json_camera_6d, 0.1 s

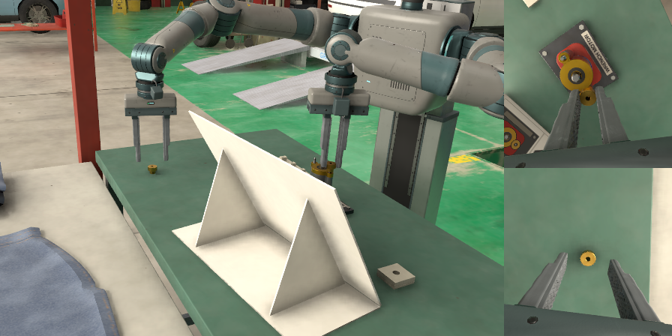R -266 -32 1372, -5 92 39, -97 5 -23, 60. L 182 -16 1187, -5 92 39, 100 3 6, 22. Camera 564, 5 -92 -39
{"right": {"position": [-0.266, -0.032, 1.372], "rotation": [0.230, 0.388, -0.892, -0.972, 0.049, -0.230], "gripper": 0.060}, "left": {"position": [0.182, -0.016, 1.187], "rotation": [-0.045, -0.389, 0.920, 0.998, 0.027, 0.060], "gripper": 0.022}}

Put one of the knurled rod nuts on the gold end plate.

{"right": {"position": [-0.266, -0.033, 1.372], "rotation": [0.230, 0.388, -0.892, -0.972, 0.049, -0.230], "gripper": 0.060}, "left": {"position": [0.182, -0.015, 1.188], "rotation": [0.514, -0.311, 0.800, 0.857, 0.237, -0.458], "gripper": 0.010}}
